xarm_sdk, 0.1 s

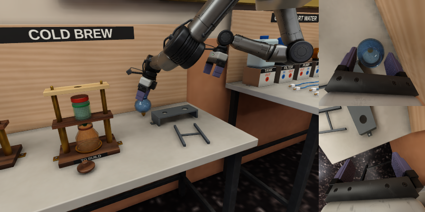R 253 -77 215, 26 22 -94, 62 -79 -1, 94. L 559 110 116, 38 8 -92, 20 -98 -1, 72. Camera 68 888 386, 43 -84 -34, -90 -44 -3
right.set_servo_cartesian([252.9, -77.4, 214.9, -179.3, -20.0, 37.8])
right.set_gripper_position(850)
left.set_servo_cartesian([559.3, 109.5, 115.6, -179.6, -22.7, 11.7])
left.set_gripper_position(650)

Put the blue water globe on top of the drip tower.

right.set_servo_cartesian([253.0, -77.3, 215.0, -179.3, -20.0, 37.7])
left.set_servo_cartesian([561.1, 109.1, 111.1, -179.6, -22.8, 11.6])
